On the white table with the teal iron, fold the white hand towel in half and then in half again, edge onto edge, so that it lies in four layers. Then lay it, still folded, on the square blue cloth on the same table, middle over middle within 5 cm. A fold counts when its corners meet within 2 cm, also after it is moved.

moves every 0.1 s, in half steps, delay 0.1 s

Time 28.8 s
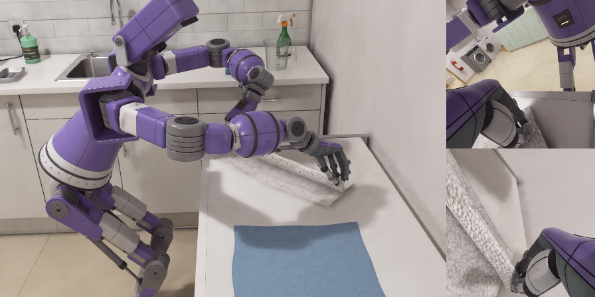C526 R576664526542585467570493571001t514534625i521550626m504549626r487547621e474613492 L504664596495600495569508572001t515464625i520447625m504449626r487452622e492610678

R487526479 L478528483
R486526482 L479526485
R492518486 L487518490
L493508499
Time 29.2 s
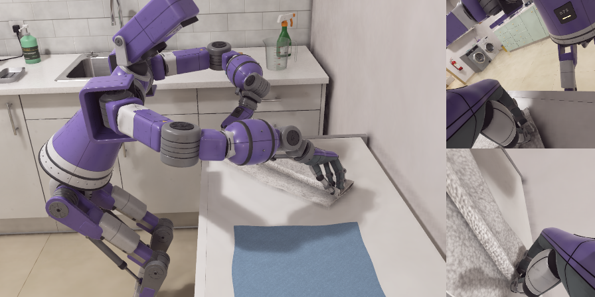C526 R573669523542585467570493571001t514534625i521550626m504549626r487547621e471614489 L501668593495600495569508572001t515464625i520447625m504449626r487452622e493612676

hold
hold
R502502495 L496504500i500508497
R501502493501500502500t501511496i500500499m500502498r499507501 L493504499t500491496i500500499m500498499r499494501
